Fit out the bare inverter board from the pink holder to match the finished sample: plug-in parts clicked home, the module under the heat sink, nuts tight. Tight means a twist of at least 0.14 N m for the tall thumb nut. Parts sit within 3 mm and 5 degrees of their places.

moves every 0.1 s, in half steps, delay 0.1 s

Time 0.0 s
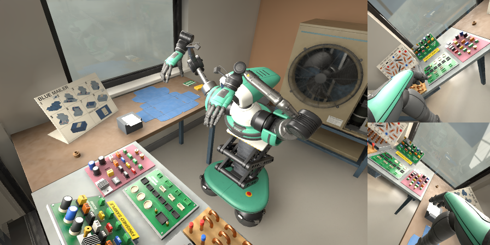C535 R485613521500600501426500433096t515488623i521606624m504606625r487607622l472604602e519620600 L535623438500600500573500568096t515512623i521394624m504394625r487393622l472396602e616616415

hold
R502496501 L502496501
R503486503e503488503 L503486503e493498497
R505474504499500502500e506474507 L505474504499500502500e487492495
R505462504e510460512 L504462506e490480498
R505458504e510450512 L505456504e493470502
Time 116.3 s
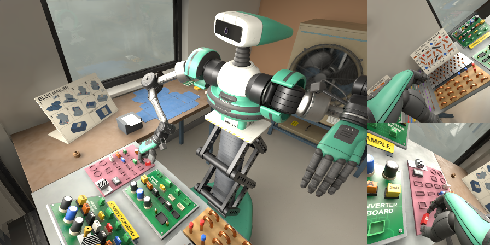C535 R454690436500600500400500490016t515526625i515569625m507544575r490540566l479539559e455620518 L582597338500600501572500569096t515512623i521394624m504394625r487393622l472396602e661595387

Rt500505500i500496500
Rt500502499i500498499
Rt501504499i501496499m500500497r500501498l500501498
Rr500500497
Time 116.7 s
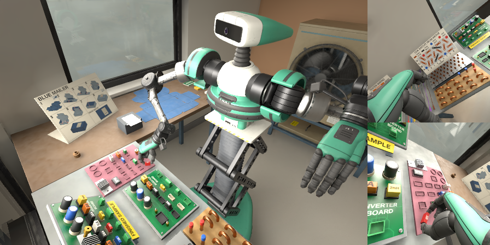C535 R454690436499600500400499490012t515528625i515568625m507544574r490540566l479539559e455620518 L582597338500600501572500569096t515512623i521394624m504394625r487393622l472396602e661595387

R501484498500498500500t500505499i500495500m500500497l501500497
R504456495500494500500i500495499m500500497r500500497l501500498
R508442490500486500500e490474505
R515454484500474500500
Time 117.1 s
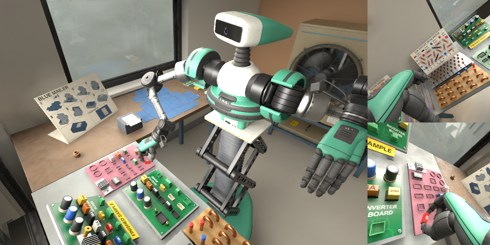C535 R455685436499600500401499488012t515529625i515567625m507544570r491540562l479539556e455619519 L582597338500600501572500569096t515512623i521394624m504394625r487393622l472396602e661595387

R517474477501466498500
R519488473501462498500m500500499r499501499l500501499
R519496473500462500500
R521500474500462500500
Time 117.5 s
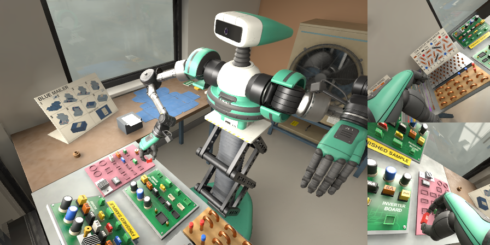C535 R458680431500600500406500465012t515529625i515567625m507544569r490541561l479540555e454615519 L582597338500600501572500569096t515512623i521394624m504394625r487393622l472396602e661595387

R521500474500462500500
R519498471500462500500
R519500471500460500500
R519500473500460500500
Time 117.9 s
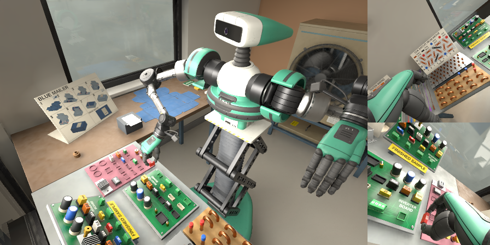C535 R462680425500600501419500442012t515529625i515567625m507544569r490541561l479541555e453615519 L582597338500600501572500569096t515512623i521394624m504394625r487393622l472396602e661595387

R519500473498462499500e495488496
R519498473498462499500
R519498471498462499500
R519500471500462500500
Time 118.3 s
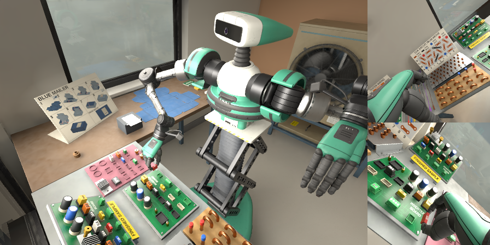C535 R466680420499600501438500422012t515529625i515567625m507544569r490541561l479541555e453613518 L582597338500600501572500569096t515512623i521394624m504394625r487393622l472396602e661595387

R519500471500462500500
R519500471501460498500
R518498470501460498500
R518500470498462499500
